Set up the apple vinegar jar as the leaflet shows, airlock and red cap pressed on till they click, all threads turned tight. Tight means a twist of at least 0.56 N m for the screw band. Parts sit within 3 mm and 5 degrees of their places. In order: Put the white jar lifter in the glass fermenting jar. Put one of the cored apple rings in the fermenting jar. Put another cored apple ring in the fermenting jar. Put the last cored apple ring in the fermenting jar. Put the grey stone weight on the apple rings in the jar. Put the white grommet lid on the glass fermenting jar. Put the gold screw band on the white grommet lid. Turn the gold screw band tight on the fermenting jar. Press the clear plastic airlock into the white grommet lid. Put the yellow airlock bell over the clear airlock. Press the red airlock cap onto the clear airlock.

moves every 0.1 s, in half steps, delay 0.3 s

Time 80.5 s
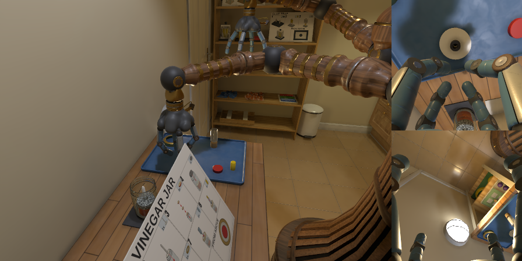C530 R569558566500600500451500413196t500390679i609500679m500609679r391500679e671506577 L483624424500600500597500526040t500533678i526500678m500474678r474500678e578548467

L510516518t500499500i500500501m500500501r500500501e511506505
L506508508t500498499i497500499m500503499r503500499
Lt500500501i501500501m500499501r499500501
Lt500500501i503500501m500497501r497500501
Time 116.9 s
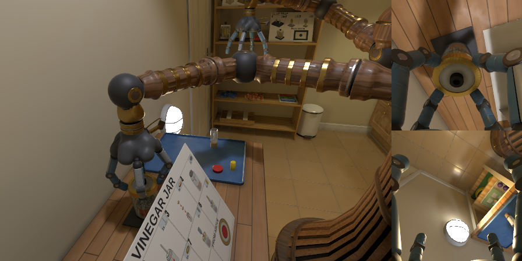C530 R569558566500600500451500413196t500390679i609500679m500609679r391500679e670506578 L460614370499600500597501524079t500549678i548500677m499451677r450501677e542547435

L502536496501526497500
L501536497501516497500
L501536497502508499500
hold
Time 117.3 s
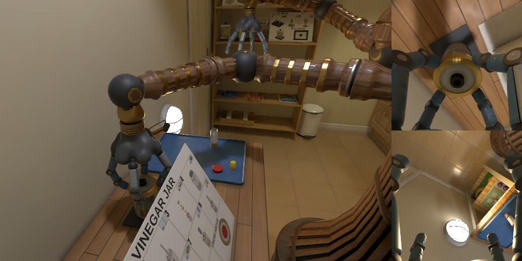C530 R569558566500600500451500413196t500390679i609500679m500609679r391500679e670506578 L461615370499600500600501504079t500549678i547497676m495451677r449503677e542547435

hold
L501540497
L501544497502506499500
L501544497502512499500
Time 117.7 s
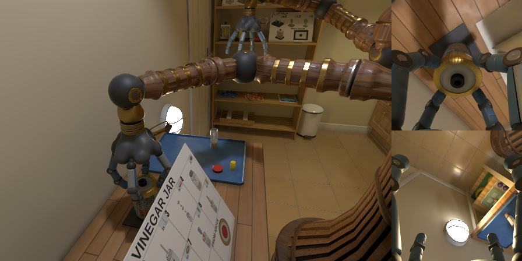C530 R569558566500600500451500413196t500390679i609500679m500609679r391500679e670506578 L461615370499600499600501499079t500550678i547497676m495451677r449504677e542547435

L501544497502518499500
L501544497503522498500i466503487e498512497
L501542497502524496500
hold
hold
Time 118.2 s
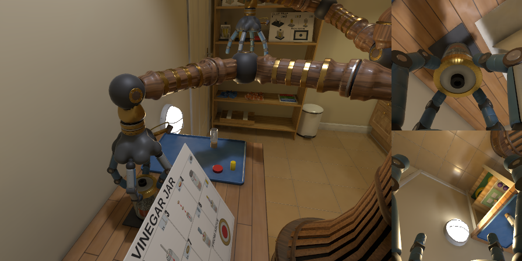C530 R569558566500600500451500413196t500390679i609500679m500609679r391500679e670506578 L461615370498600499600502493079t500550678i547496676m493451677r448505677e542548435

L502542499502506499500
hold
hold
L502542499502512496500
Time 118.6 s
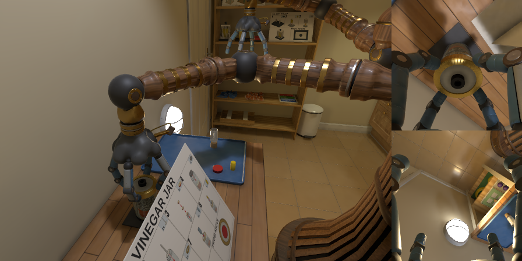C530 R569558566500600500451500413196t500390679i609500679m500609679r391500679e670506577 L460615370499600499599501485079t500550678i546496675m493452677r448505677e542547434

L502542499503520498500
L502542499503524498500
L502542499501522497500
L500542500501516497500
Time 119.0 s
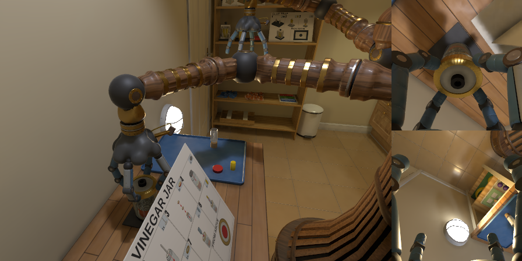C530 R569558566500600500451500413196t500390679i609500679m500609679r391500679e670506578 L460615370499600499598501483079t500550678i546495675m492451677r448506677e542547435

hold
hold
L502520499503504498500
L502502499503500498500t500480493i475504492m504528491r531496491
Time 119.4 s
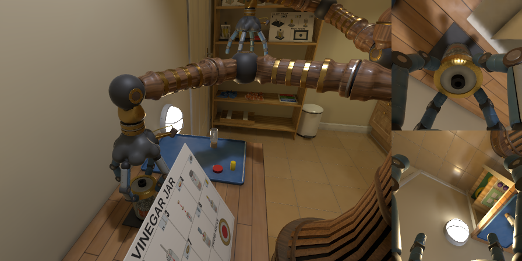C530 R569558566500600500451500413196t500390679i609500679m500609679r391500679e670506578 L461615370499600499596501472079t500550678i545495675m491452676r448507677e542548435

L503500498t500493498i491501498m502510498r511499498
L504500499t500501500i499498499m498500500r500501500
Li500498499m498499500r499501500
Lt500501499i500499499m499499499r499501499
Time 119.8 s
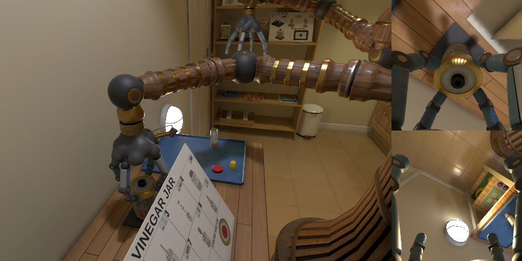C530 R568558566500600500451500413196t500390679i609500679m500609679r391500679e670507578 L460615370499600500596501473079t500550678i546496676m493452677r448505677e542547435

Lt500502500i501499500m500499500r499501500
Lt500505500i506501501m502495500r496500500
Lt500506500i509503502m505493501r495496501
Lt500504500i509504502m507493501r495494501
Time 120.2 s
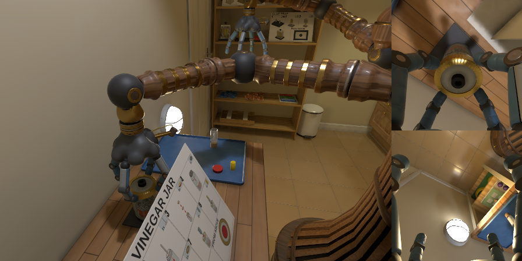C530 R569558566500600500451500413196t500390679i609500679m500609679r391500679e671506578 L461614370499600500596501472084t500552678i547495676m491449677r445506678e542547435

Lm506496501r498495501
Li503502501m504498501r501498500
Lt500501501r502499500
hold
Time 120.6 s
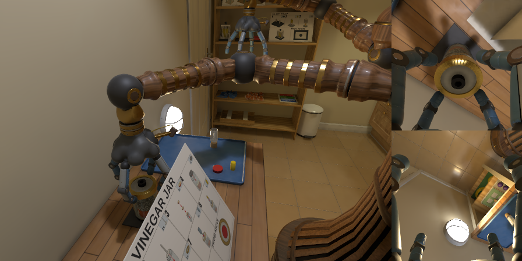C530 R568558566500600500451500413196t500390679i609500679m500609679r391500679e671506578 L461615370500600500596500472095t500558678i555497678m495443678r440503678e542547435

Li501501500m501500500
hold
L502496499e499494498
L500474500e497484499
L500450510500498500500t500496499i498500500m500503500r502500500e500474500
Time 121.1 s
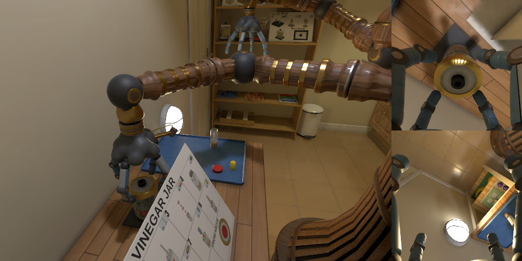C530 R568558566500600500451500413196t500390679i609500679m500609679r391500679e671506578 L461615370500600500596500472099t500559679i558500678m500441679r441500679e542547435

L502450545500494500500t500491499i492500500m500508500r508500500e512478518
L507464580500490500500t500488500i489500500m500512500r512500500e532488539
L524480598500486500500t500489500i489500500m500512500r511500500e546494556
L541492598500482500500t500489500i489500500m500512500r511500500e556500564
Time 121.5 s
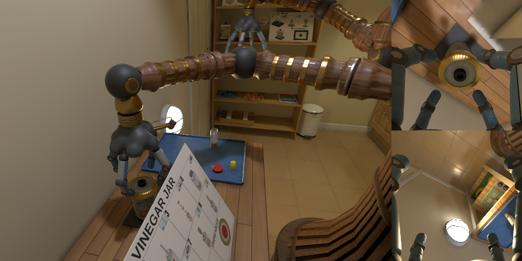C530 R568558565500600500451500413196t500390679i609500679m500609679r391500679e671506578 L460608372500600500596500473096t500557679i558500678m500442679r442500679e542543435

L551494596500482500500t500488500i489500500m500512500r511500500
L559502590500482500500t500489500i489500500m500512500r511500500
L561504589502482499500t500499500i499500500m500502500r501500500e571512561
L563506588501484497500t500493497i489500496m500511496r511500496e572506555
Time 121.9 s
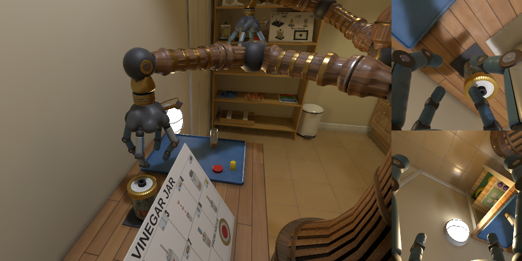C530 R568558566500600500451500413196t500390679i609500679m500609679r391500679e671506578 L466604394499600500599501485067t500543679i545500679m500456679r455500679e553540448

L563508585501484497500t500498500i498500500m500502500r502500500e574506551
L563510585501482497500t500497501i497500501m500504501r503500501e576508547
L565508584502482499500i500500502r501500502e575510543
L568510584502484499500t500496498i493500497m500507497r507500497e578512539
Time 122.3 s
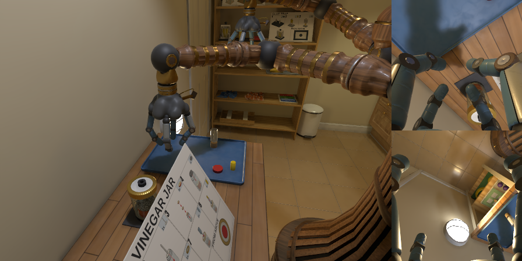C530 R569558566500600500451500413196t500390679i609500679m500609679r391500679e671506578 L480605414499600500600501498049t500534677i535500677m500466677r465500677e570542462

L568512584502484499500t500485494i479500491m500521490r521500491e578512536
L567514583501484497500t500501500i499500500m500499500r500500501e579512531
L567510583499482498500t500505502i505500503r495500503e579508526
L567512583500482500500e582506524
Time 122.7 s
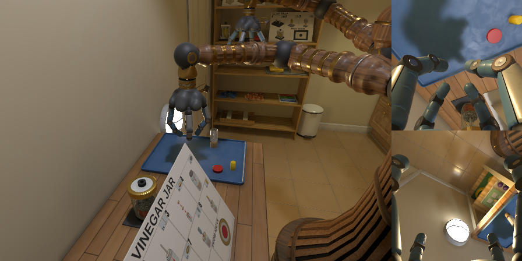C530 R569558566500600500451500413196t500390679i609500679m500609679r391500679e671506578 L495607433499600500599501511041t500531678i531500677m500470677r469500677e589544472

L567512583502484499500
L564510580502488499500
L553510566502492499500
L539508546e539502504
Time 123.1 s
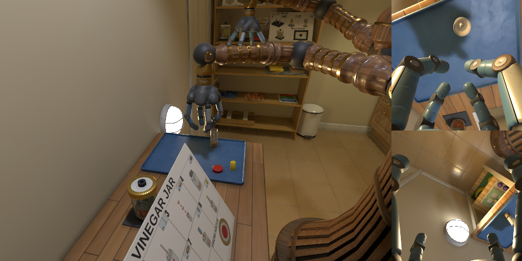C530 R569558566500600500451500413196t500390679i609500679m500609679r391500679e671506578 L510610452499600500597501525045t500533678i532500678m500468678r469500678e608546479

L520504522
hold
hold
hold
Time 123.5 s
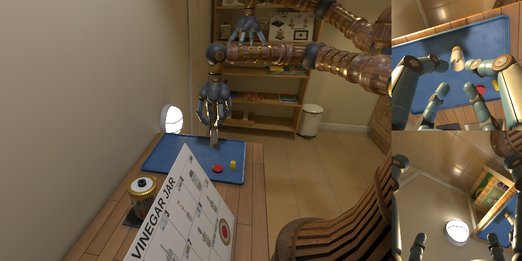C530 R569558566500600500451500413196t500390679i609500679m500609679r391500679e671506578 L520612465499600500595501530046t500533679i532500678m500468679r468500678e623548481

hold
hold
L501520497
L501542497
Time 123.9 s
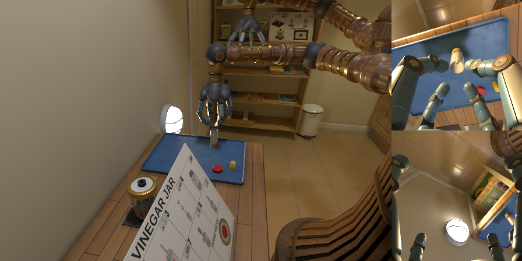C530 R568558566500600500451500413196t500390679i609500679m500609679r391500679e671505578 L520612465500600500596500530046t500533679i532500678m500468679r468500678e623547481

L502550496
L502544496
L501540497e496520498
L501534497e496518498
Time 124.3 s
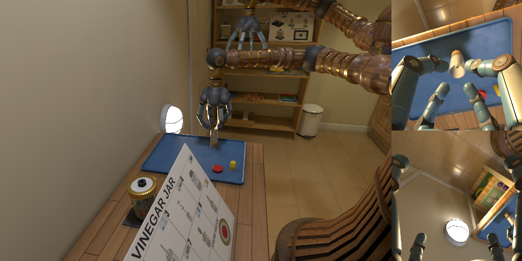C530 R569558566500600500451500413196t500390679i609500679m500609679r391500679e671505578 L520618465500600500596500530046t500533679i532500678m500468679r468500678e623550481

L502518496e496514498
Le497504499
L501498497
Lt500498500i498500500m500502500r502500500
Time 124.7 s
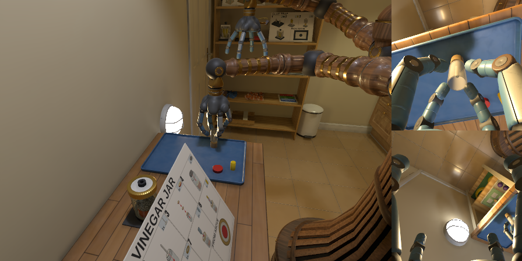C530 R569558566500600500451500413196t500390679i609500679m500609679r391500679e671505578 L520627465500600500596500530046t500533679i532500678m500468679r468500678e623555480

Lt500496500i496500500m500504500r504500500
Lt500496500
Lt500496500i496500500m500504500r504500500
Lt500496500i496500500m500504500r504500500
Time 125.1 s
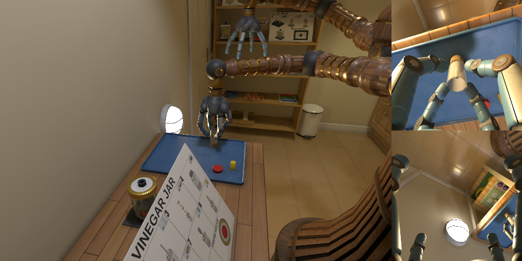C530 R569558566500600500451500413196t500390679i609500679m500609679r391500679e671505578 L520627465500600500596500530045t500532679i532500678m500468679r468500679e624555480

Lt500496500i496500500m500504500r504500500
Lt500496500i496500500m500505500r504500500
Lt500496500i496500500m500505500r505500500
Lt500499500i499500500m500501500r501500500
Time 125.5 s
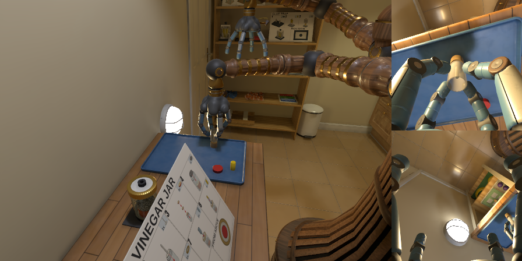C530 R569558566500600500451500413196t500390679i609500679m500609679r391500679e671505578 L520627465500600500596500530034t500527679i527500679m500473679r473500679e624555480

Lt500492495i488500493m500512493r513500493
Lt500484490i476500486m500524485r524500485
Lt500478487i469500480m500532479r532500479
Lm500530481
Lr530500481
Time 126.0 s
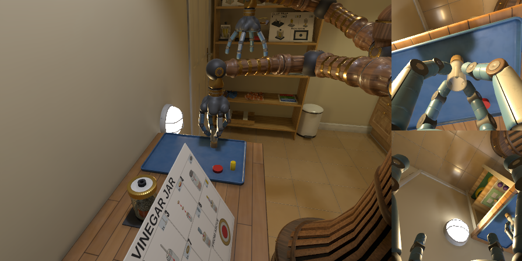C530 R569558566500600500451500413196t500390679i609500679m500609679r391500679e671505578 L520627465500600500596500530030t500525679i525500679m500475679r475500679e624555480

hold
hold
L501472497
L499444496
L492428481e481462501
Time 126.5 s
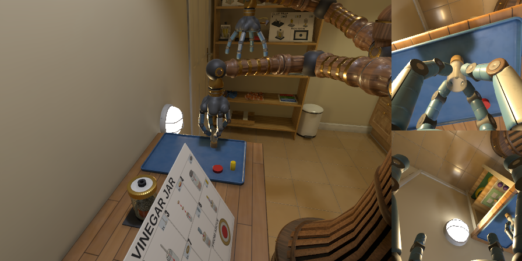C530 R569558566500600500451500413196t500390679i609500679m500609679r391500679e671505578 L520627465500600500596500530027t500523678i524500678m500477678r477500678e624555480

L481426462e467460498
L466434441e448466495
L456448421e433474490
L450458413e423480487
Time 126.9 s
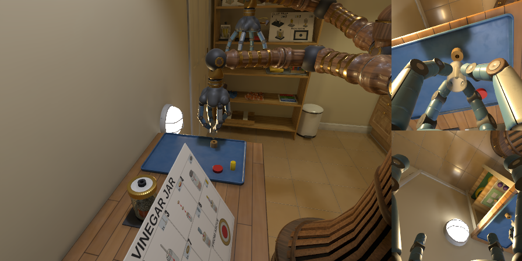C530 R569558566500600500451500413196t500390679i609500679m500609679r391500679e671505578 L519615463499600501596500530027t500523678i523500677m500477678r477500678e623550481

Re496504501 L447462413e420478482
L448466410e419482478
L449468409e419482473
L448470410e415484468
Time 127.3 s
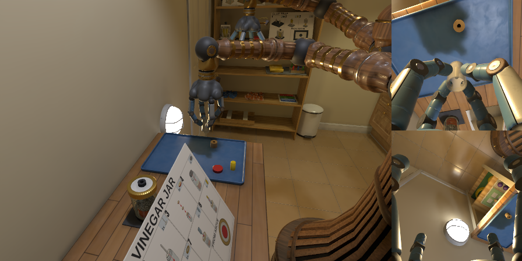C530 R568558566500600500451500413196t500390679i609500679m500609679r391500679e671505578 L509604446500600501596500529027t500523678i523500677m500477678r477500678e610543479

L448472410e415486464
L447474408e417484460
L448476407498500501500e419486456
L447474408e422490454
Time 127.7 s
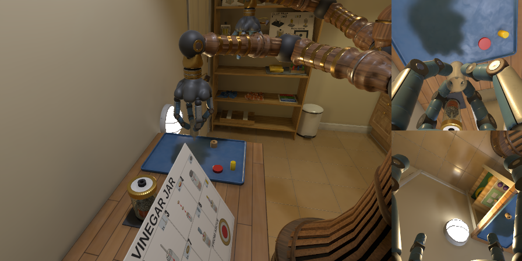C530 R569558566500600500451500413196t500390679i609500679m500609679r391500679e671506578 L497597427500600501596500529027t500523678i523500677m500477678r477500678e592538473

L447476408e421490448
L448480407e423490444
L448482407e424490438
L445482406e425488433
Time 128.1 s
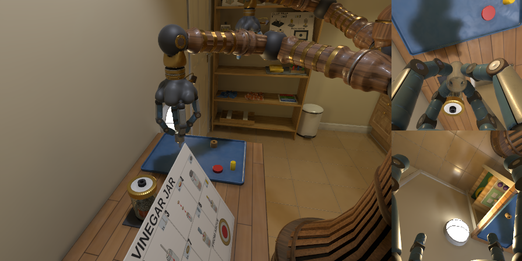C530 R568558566500600500451500413196t500390679i609500679m500609679r391500679e671506578 L484592408500600500596500529027t500523678i523500677m500477678r477500678e574534464

L447484405e427492429
L447490405e434496429
L449496411e439500428
L460504428e452506441
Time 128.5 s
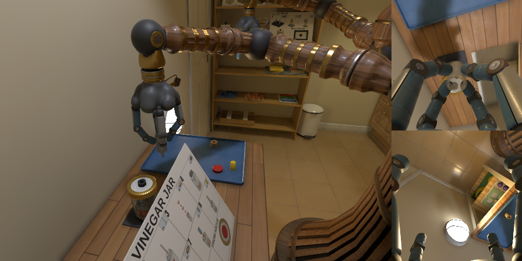C530 R568558566500600500451500413196t500390679i609500679m500609679r391500679e671506578 L472588388501600500596499529027t500523678i523500677m500477678r477500678e557531451

L472514449e465512456
L487512475e482510478
Lm498530481r530501481
hold
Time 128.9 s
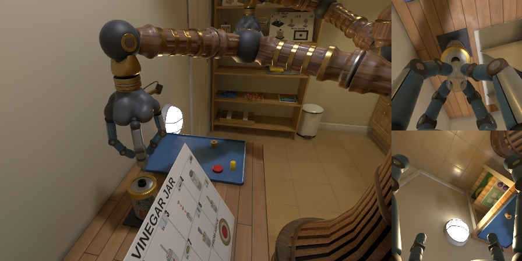C530 R568558565500600500451500413196t500390679i609500679m500609679r391500679e671505578 L462588371501600500596499529027t500523678i523500677m500477678r477500678e544530436

hold
hold
hold
L499516496t500477486i467499479m499533479r533501478
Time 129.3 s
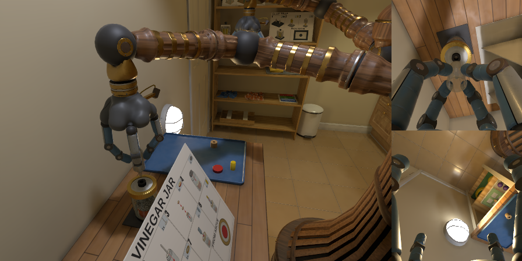C530 R569558566500600500451500413196t500390679i609500679m500609679r391500679e671506578 L461589369500600500596500529027t500523678i523500677m500477678r477500678e542531433

L498530497t500476485i466499477m499534477r534501477
L498536497
L501534497m500534477
L503532498
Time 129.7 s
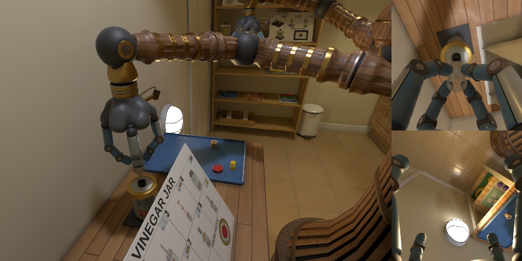C530 R569558566500600500451500413196t500390679i609500679m500609679r391500679e671505578 L461592369500600500596500529027t500523678i523500677m500477678r477501678e542532433

L503530498
L501528497
L501526497
L501528497i466501478r535499477
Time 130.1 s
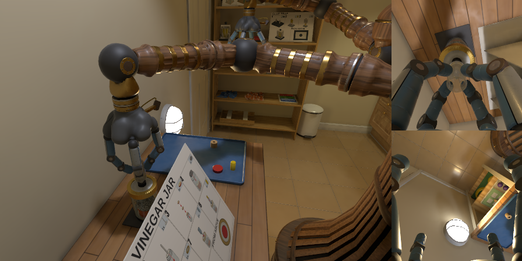C530 R568558566500600500451500413196t500390679i609500679m500609679r391500679e671506578 L460599369500600500596500529027t500523677i523499677m499477678r477501678e541537434

hold
hold
L499526496
hold
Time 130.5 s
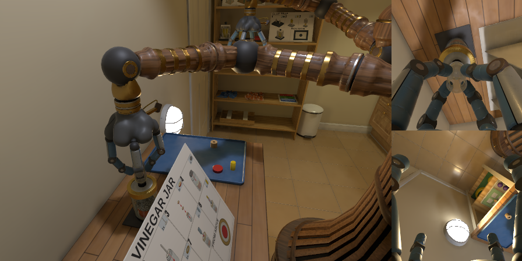C530 R569558566500600500451500413196t500390679i609500679m500609679r391500679e671506578 L461600369499600500596501529026t500523677i523499677m499477677r477500677e541538434

hold
L499518496
L499508496
L501502497
L502496496
L503494498
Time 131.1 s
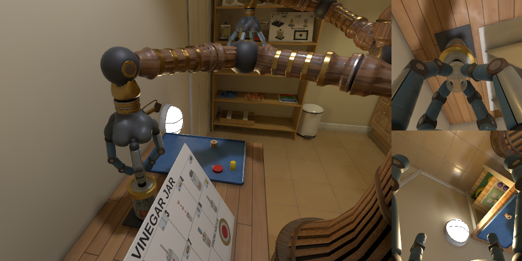C530 R569558566500600500451500413196t500390679i609500679m500609679r391500679e671506578 L460600369500600500596501530026t500523677i523500677m500477677r477500677e541538434

hold
hold
hold
hold
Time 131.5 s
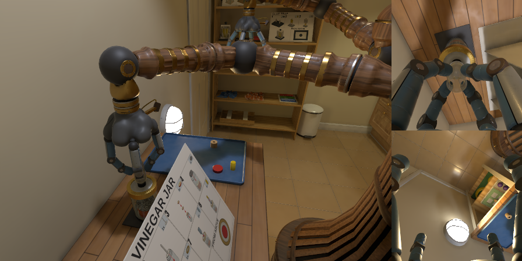C530 R568558566500600500451500413196t500390679i609500679m500609679r391500679e671506578 L460600369500600500596500530027t500523677i523500677m500477677r477500678e541538434

hold
L502498499
L503502498t500482490i473500484m500527484r527500484
Lt500494497i490500495m500510495r510500495
Lt500501500i501500500m500499500r499500500
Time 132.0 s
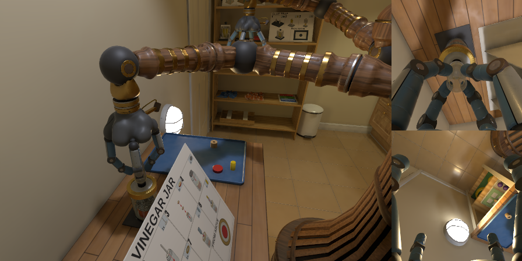C530 R568558566500600500451500413196t500390679i609500679m500609679r391500679e671505578 L460600369500600500596500529027t500523677i523500677m500477677r477500678e541538434

L501502497t500501500i501500500m500499500r499500500
Lt500502500i501500500m500499500r499500500
Lt500502500i502500500m500499500r498500500
Lt500505500i505500500m500495500r494500500
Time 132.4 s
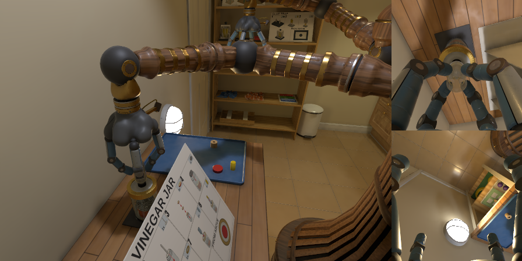C530 R569558566500600500451500413196t500390679i609500679m500609679r391500679e671505578 L460600369500600500596500529029t500524678i524500678m500476678r476500678e542538434

Lt500506500i507500500m500493500r492500500
Lt500505501i506500501r494500501
hold
Lm500499501
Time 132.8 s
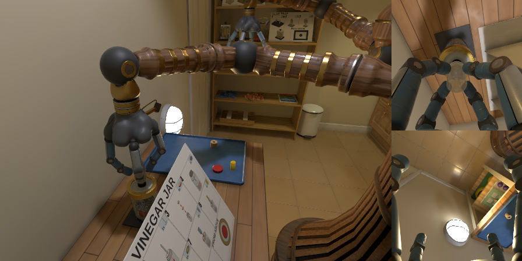C530 R568558566500600500451500413196t500390679i609500679m500609679r391500679e671506578 L460600369500600500596500529037t500528678i528500678m500472678r472500678e541538434

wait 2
L502472499
L504448502
L516448528
L534464557t500497500i498500500m500503500r503500500
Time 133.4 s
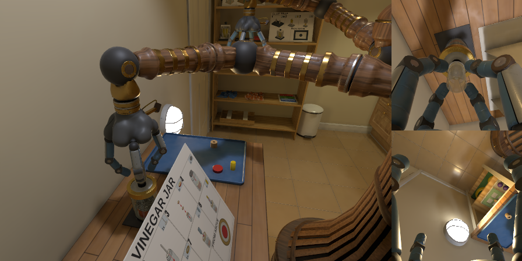C530 R568558566500600500451500413196t500390679i609500679m500609679r391500679e671505578 L460600369500600500596500529045t500532679i533500679m500467679r467500679e541538434

L544486579t500495500i495500500m500505500r506500500e548500559
L553508587t500495500m500505500e558510567
L556520588i495500500m500504500r505500500e564516568
L558524581t500495498i492500497m500509496r509500496
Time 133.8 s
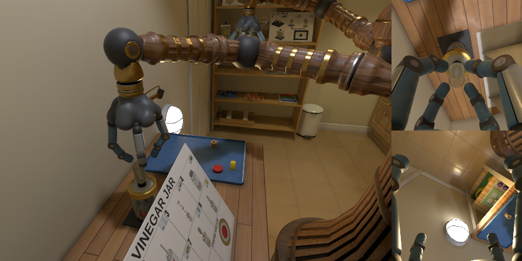C530 R568558565500600500451500413196t500390679i609500679m500609679r391500679e671505578 L464590375499600500596501529044t500532679i532500679m500468679r467500679e546535439

L564530575t500499500i498500500m500501500r501500500
L569532572e571526558
L572534567e572520552
L577536559e574526548
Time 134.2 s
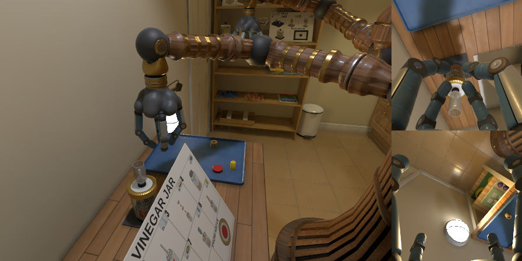C530 R569558566500600500451500413196t500390679i609500679m500609679r391500679e671507578 L476594394499600500596501529033t500526679i526500678m500474679r474500679e560537454

L583538550e581530547
L585538543e582530541
L590540535e584530537
L591540530e586526533
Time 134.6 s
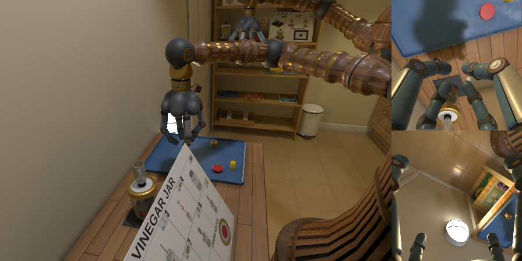C530 R569558566500600500451500413196t500390679i609500679m500609679r391500679e671506578 L492601409499600500596501529033t500526679i526500679m500474679r474500679e578543467

L592542524
L592544521
L592546517
L587548513e581528512
